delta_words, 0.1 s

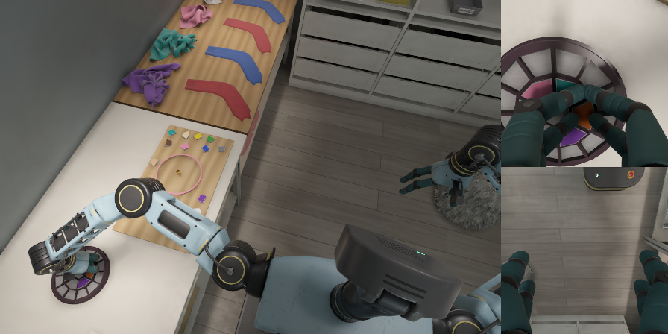R 504 700 338, 0 100 0, -96 0 28, 112, tips 19 -66 131, 19 66 131, -19 66 131, -19 -66 131. L -507 976 192, -1 99 10, 100 0 10, 0, tips 19 5 128, 19 -5 128, -19 -14 130, -19 13 131. Base. Camera 1791, 2 86 50, 100 -2 0

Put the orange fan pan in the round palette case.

R right 0 tipaway 0 L down 1t500488493i500520487m500529483r500471483 B500500500
